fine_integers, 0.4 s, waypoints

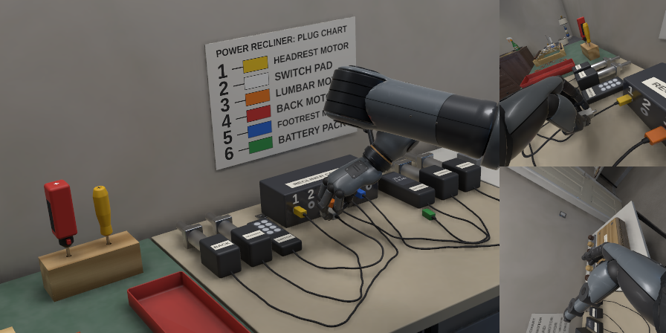R 486 -18 384, 55 83 7, 79 -50 -37, 96, tips 17 -13 122, 29 106 123, 6 107 125, -18 107 121. L 413 583 78, 19 30 -93, 70 -71 -9, 10, tips 16 -33 123, 25 -59 124, 6 -60 124, -13 -42 58. Camera -1032 382 754, 90 23 -36, 23 -97 -7
48618,-1794,38374,-16029,-4974,-14003,9600,1683,-1268,12194,2906,10596,12350,560,10699,12461,-1797,10678,12108,41266,58350,7843,-26835,-10836,-4329,991,1573,-3310,12275,2462,-5939,12435,560,-5963,12386,-1343,-4168,5750

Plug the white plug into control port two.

48589,-1790,38318,-16033,-4969,-13998,9600,1682,-1267,12195,2905,10593,12351,560,10697,12462,-1797,10676,12109,46989,60205,5065,-26947,-10650,-4468,0,2277,-7117,10271,2261,-3820,11433,560,-4153,11383,-1340,-4243,5673
